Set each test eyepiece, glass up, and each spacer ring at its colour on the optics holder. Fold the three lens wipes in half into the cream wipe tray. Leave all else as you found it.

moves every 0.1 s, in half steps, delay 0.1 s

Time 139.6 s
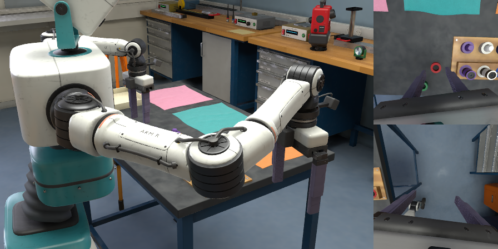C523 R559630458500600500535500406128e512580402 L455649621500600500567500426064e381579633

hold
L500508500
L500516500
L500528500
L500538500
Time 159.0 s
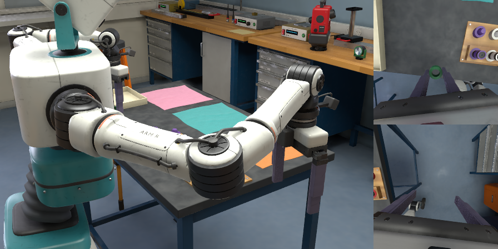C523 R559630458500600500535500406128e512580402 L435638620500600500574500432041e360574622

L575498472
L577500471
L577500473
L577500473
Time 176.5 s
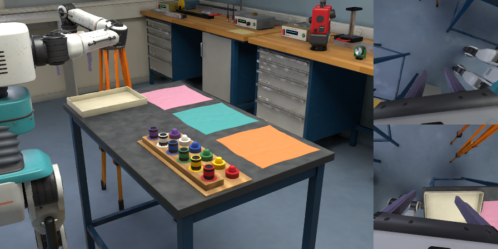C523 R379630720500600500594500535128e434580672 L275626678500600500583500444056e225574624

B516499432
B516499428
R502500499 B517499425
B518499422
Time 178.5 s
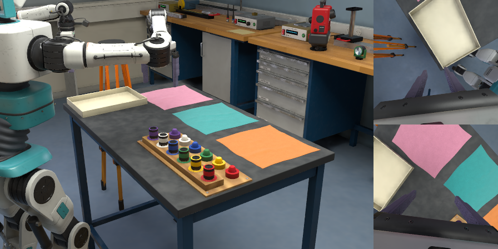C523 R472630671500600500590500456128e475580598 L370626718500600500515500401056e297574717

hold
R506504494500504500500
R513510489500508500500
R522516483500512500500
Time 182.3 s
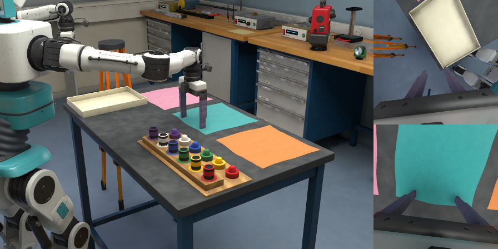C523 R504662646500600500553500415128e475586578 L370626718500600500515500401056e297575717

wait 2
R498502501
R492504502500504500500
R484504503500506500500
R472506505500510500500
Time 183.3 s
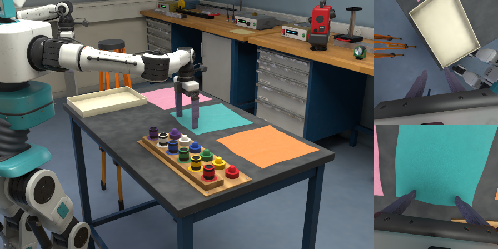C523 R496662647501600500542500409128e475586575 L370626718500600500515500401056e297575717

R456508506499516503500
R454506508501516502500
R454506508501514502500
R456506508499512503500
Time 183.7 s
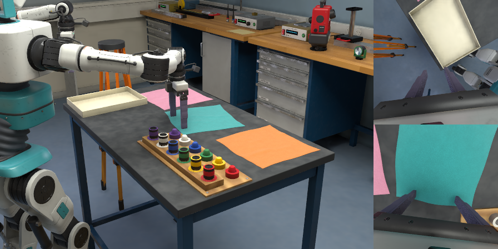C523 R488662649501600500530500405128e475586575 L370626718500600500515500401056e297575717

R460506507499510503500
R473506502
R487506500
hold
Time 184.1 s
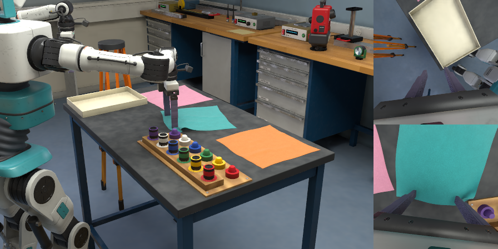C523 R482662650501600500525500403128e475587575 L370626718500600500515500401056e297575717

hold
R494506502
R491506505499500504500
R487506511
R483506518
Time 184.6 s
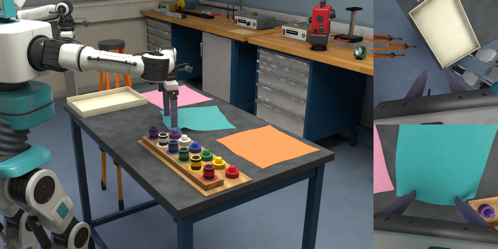C523 R482662650500600500524500403128e475587576 L370626718500600500515500401056e297575717

R477506520
R471506515501500502500
R466506507
R464506499
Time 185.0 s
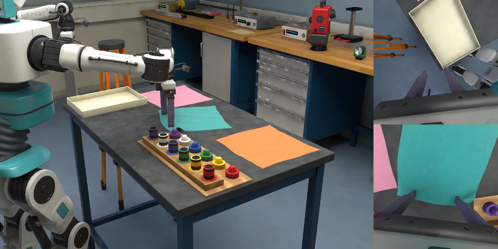C523 R477662653500600500524500403128e475588578 L370626718500600500515500401056e297575717

R463506495501502502500
R462506493
R462506491
R463506491
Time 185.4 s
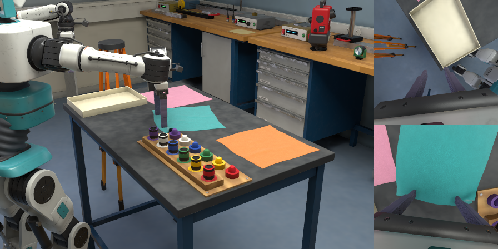C523 R470662652500600500524500403128e475588577 L370626718500600500515500401056e297575717

R465506490
R463506491
R463506491
R463506491
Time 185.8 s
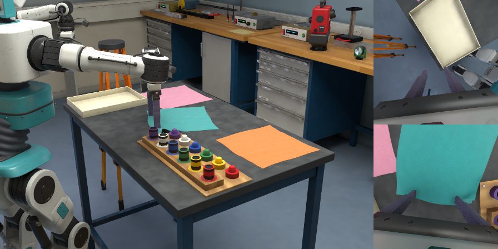C523 R464662650500600500524500403128e475588576 L370626718500600500515500401056e297575717

R464506493
R462506493
R462506491499498504500
R462506491
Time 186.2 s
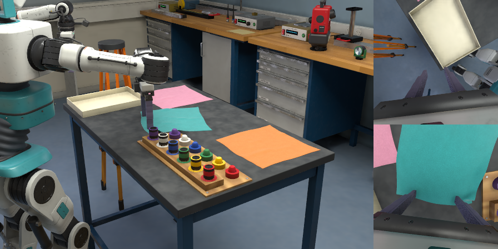C523 R457662648500600500524500403128e475588576 L370626718500600500515500401056e297575717

R464506493
R463506491501498502500
R463506489501496502500
R463506489499494503500
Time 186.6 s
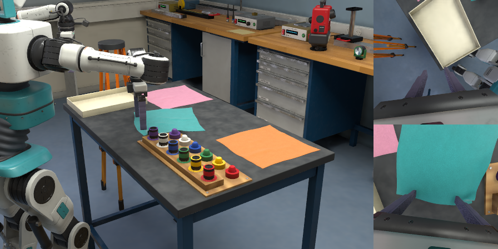C523 R451662647500600500525500403128e475588576 L370626718500600500515500401056e297575717

R463506489499494503500
R464506486501492502500
R464506486501492502500
R464506486499492504500
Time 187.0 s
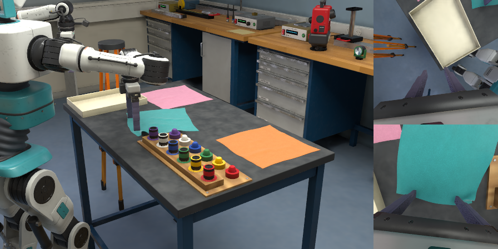C523 R444662645500600500531500405128e475589576 L370626718500600500515500401056e297575717

R466506486499492504500
R465506484499490503500
R465506484499490503500
R465506484501490502500
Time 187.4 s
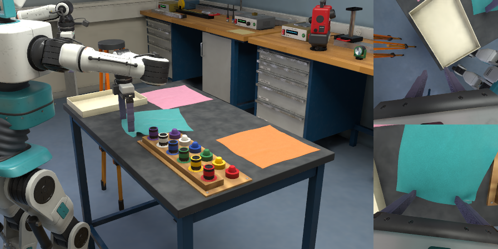C523 R438662642500600500537500407128e475589577 L370626718500600500515500401056e297575717

R467504483499490503500
R467506483499490503500
R472506486499490503500
R475506487499490503500
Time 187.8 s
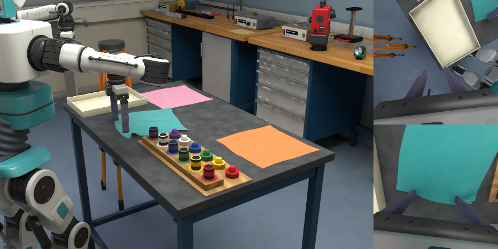C523 R432662639500600500544500410128e475590578 L370626718500600500515500401056e297575717

R482504491
hold
R494504496499498503500
hold
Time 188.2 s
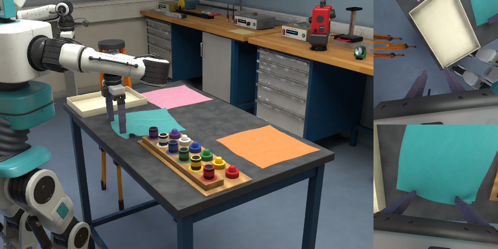C523 R430662638500600500547500412128e475590578 L370626718500600500515500401056e297575717

R495504497
hold
R495500497 L500502500500502500500
R495494497 L501504502500504500500
R497486499 L503506503500506500500
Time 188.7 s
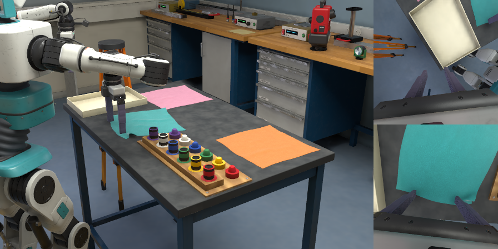C523 R429662637499600500548500412128e475590578 L370627718500600500514500401056e297575717

R500480500 L505508503500508500500
R503476501 L503510503500510500500
R501472502 L504510505500512500500
R500470500 L504510505500514500500
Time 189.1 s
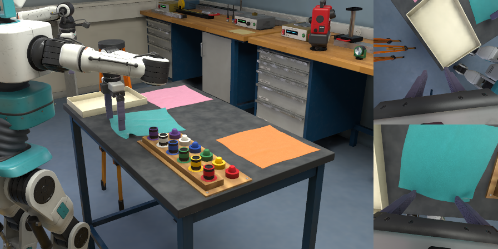C523 R429657638499600500548500412128e475589578 L371628719500600500508500400056e298576717

R501470497500504500500 L504512505500514500500
R504470499500514500500 L504512505500512500500
R508472498500524500496 L506510504500512500500
R513474496500530500500 L506510504500512500500
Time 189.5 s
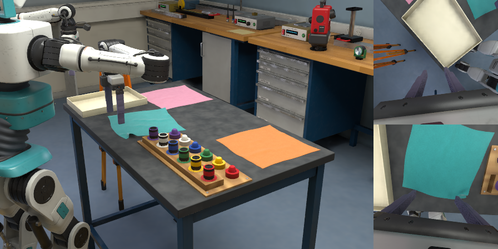C523 R430651637499600500541500409128e475586577 L372631720500600500498500400056e298577717

R517478493500536500487 L506512504500512500500
R522484491500538500500 L506512504500512500500
R527488491500538500492 L506510504500512500500
R526494490501538502500 L504510505502512499500
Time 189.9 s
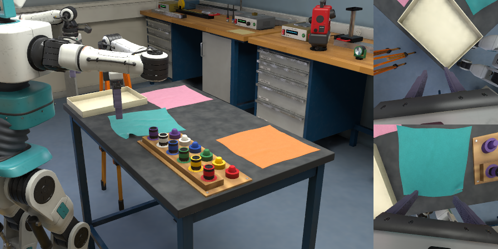C523 R433646636499600500518500402115e475584573 L373633721500600500489499401056e299578717

R528498489500538500491 L504512505502514499500
R528500489500536500500 L504512505500514500500
R529500491500536500492 L504512505500512500497
R528500489500538500500 L503510503500512500500
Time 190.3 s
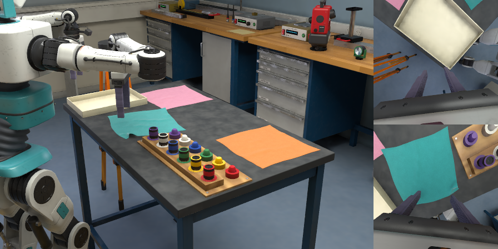C523 R440646633499600501486501401090e473581564 L374636722500600500478500402056e300579717

R528500489500538500492 L505510503500512500500
R528500489500538500500 L506512504500512500500
R528500489500538500491 L506512504500512500500
R528500489500536500500 L504510505499512498500
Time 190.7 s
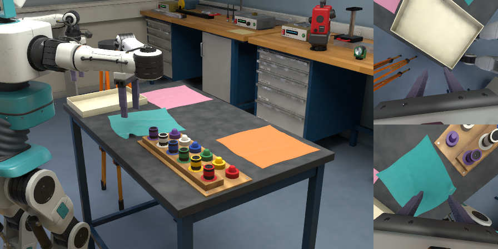C523 R447645631499600501457501410073e471579558 L375638723500600500469500405053e301580716

R528500489498536501492 L504510505499512498500
R528500489498538501500 L504510507500512500500
R530502488499538498491 L506512504500514500500
R530502488499538498500 L506512504500514500500
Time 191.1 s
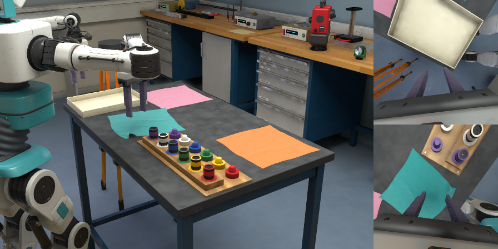C523 R453645629499600501433500426056e469577554 L376641724500600500460500408053e302581716

R528500489500538500496 L504510505500512500500
R528498489500536500500 L503510503500510500500
R528500489500536500500 L503508503500508500500
R524500490500532500500 L503506501500506500500
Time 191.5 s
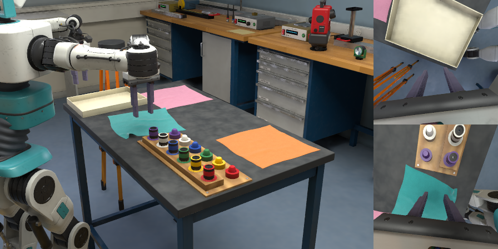C523 R459645626499600501415500447052e467575551 L377643725500600500452500412053e303582716

R520500491500526500500 L501504502500504500500
R515500495499520498500
R510500497499514498500
R504500499
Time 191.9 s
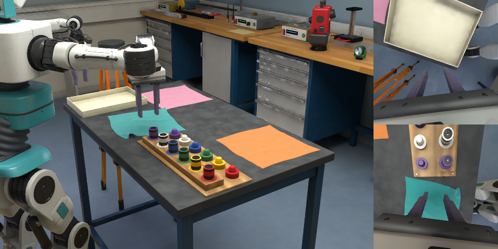C523 R463646625500600501407500464052e467574549 L377644725500600500450500413053e303582716

hold
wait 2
R501500502 B500500499
L502500499500502500500 B500500498
R499500503 L504500499 B500500497
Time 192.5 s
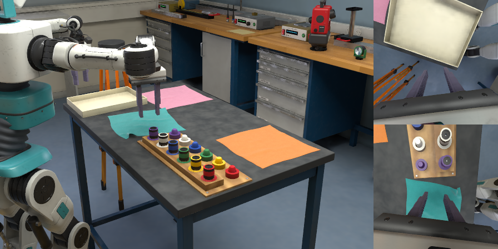C523 R464646625500600501406500466052e466575549 L377643725500600500450500414053e303582716

R499500504 L506500498 B500500495
R500500506 L506500498 B500500494
R499500509500498500500 L506500498 B500500493
R497500509 L506500498502502499500 B500500492
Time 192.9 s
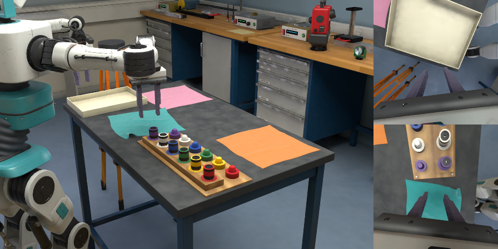C523 R464646624500600501406500467052e466575548 L380643724500600499448500415053e307582717

R497500511502496499500 L506500498 B500500490
R498500513 L504500499500502500500 B500500489
R499500517500496500500 L504500499 B500500488
R498500520500496500500 L504500499 B500500487
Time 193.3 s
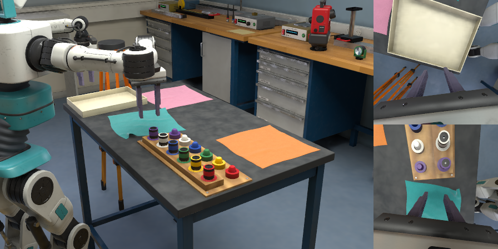C523 R464646622500600501405501468052e466577547 L385643723500600500444500417053e311582717

R496500520500496500500 L506500498 B500500485
R497500522500494500500 L505500496500502500500 B500500484
R495500525500494500500 L503500497 B500500484
R494500527500494500500 L504500499 B500500483
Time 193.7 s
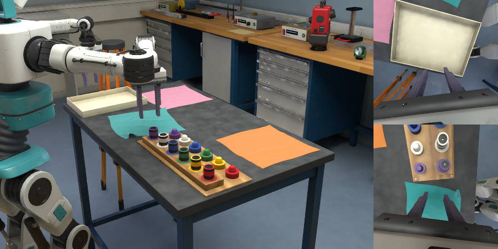C523 R464646622500600501405501468052e466579546 L392643720500600500439500420053e318582718

R497500528500494500500 L504500499 B500500482
R497500530500494500500 L504500499 B500500481
R495500531500492500500 L504500499 B500500480
R494500533500492500500e515506529 L504500499500502500500 B500500479
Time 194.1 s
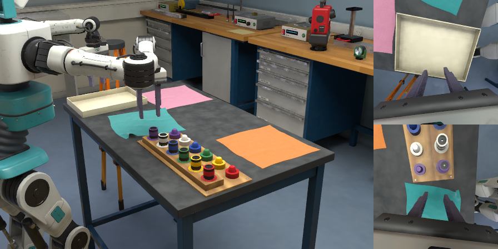C523 R464646621500600501405500469052e466582545 L399643716500600500435500424053e326582719

R494500533500492500500 B500500479
R495500535500492500500 L501500497 B500500478
R495500537500492500500 B500500477
R495500537500492500500 L502500499 B500500477
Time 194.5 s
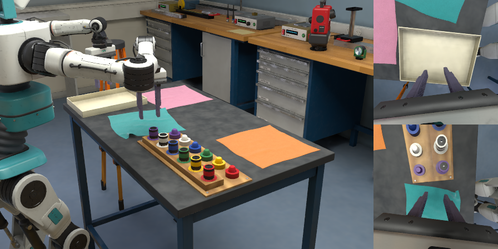C523 R464646620500600501405500469052e465584545 L406643712500600500430500429053e332582719

R493500538500492500500 L502500499 B500500477
R494500540500490500500 L502500499 B500500476
R494500542502490499500 B500500476
R494500542502490499500 L501500497 B500500476
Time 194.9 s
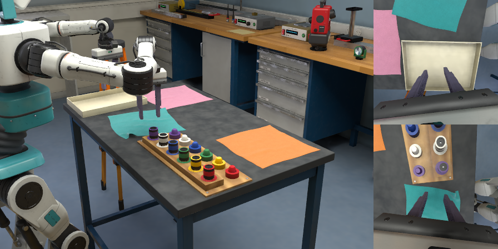C523 R465645620500600501405500470052e464587544 L416643706500600500424500435053e343582719

R493500542500490500500 B500500476
R493500542500490500500 B500500476
R494500542500492500500 B500500476
R494500542500492500500 B500500475
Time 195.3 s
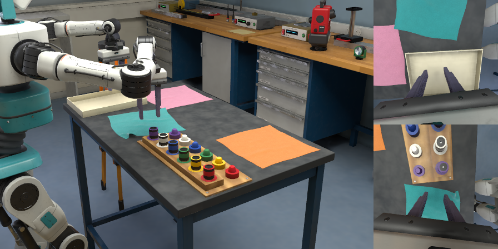C523 R464646620500600501405500470052e463588545 L423643700500600500420500440053e352582718

R494500542502490499500 L502500499500502500500 B500500475
R492500540502490499500 B500500476
R493500542500490500500 L498500501500500500500 B500500477
R494500542500490500500 B500500477
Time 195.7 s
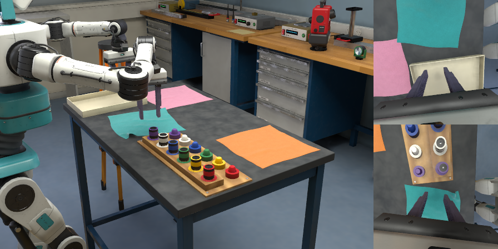C523 R464645619500600501405500470052e461589544 L430643694500600500415500447053e359582717

R494500542500490500500 L499500503 B500500477
R494500540500490500500 B500500478
R494500540500492500500 B500500478
R494500540502492499500 L499500503 B500500479
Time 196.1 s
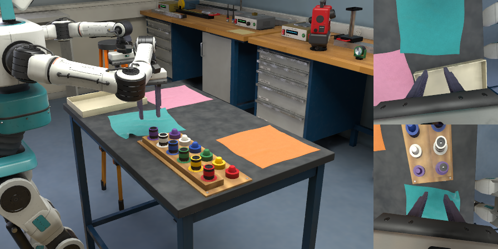C523 R464646620500600501405500470052e458591545 L436643687500600500412500453053e369582715

R495500537502492499500 B500500480
R495500535500492500500 L499500503500498500500 B500500480
R495500535500492500500 B500500481
R495500535500492500500 L497502503 B500500482
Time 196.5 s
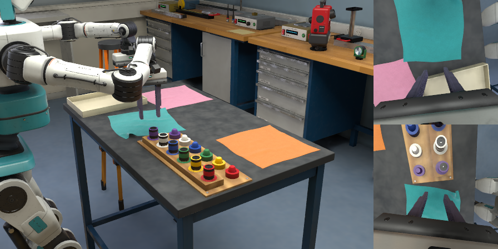C523 R464646620499600501405500470052e456591546 L441643681500600500409500458053e375582714

R496500533500492500500 L497500503 B500500483
R495500531502492499500 L497500503 B500500484
R495500529502494499500 L497500503 B500500485
R495500529500494500500 L497500503500498500500 B500500486
